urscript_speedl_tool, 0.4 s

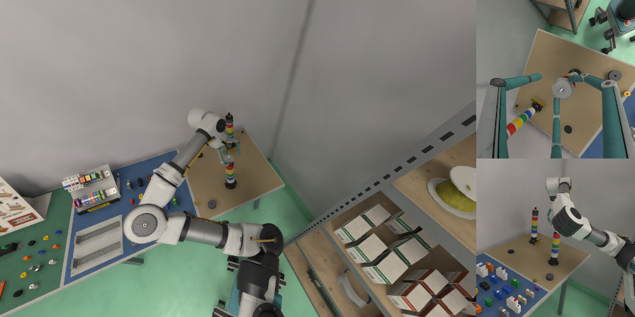R -32 655 502, 35 93 12, -88 37 -29, 62, tips 0 -40 200, 30 20 199, -29 20 199. Base. Head -74 53. Camera 948, 0 80 60, 100 0 0

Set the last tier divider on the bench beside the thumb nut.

speedl(in_tool([0.012, -0.019, -0.165, -0.18, 0.06, -0.03]), a=5)
rq_move(164)
set_thumb([0.000, 0.000, 0.000])
set_index([0.009, -0.001, 0.002])
set_middle([-0.013, 0.001, 0.003])
set_base([0.000, 0.000, 0.000])
set_head([0.00, 0.00])
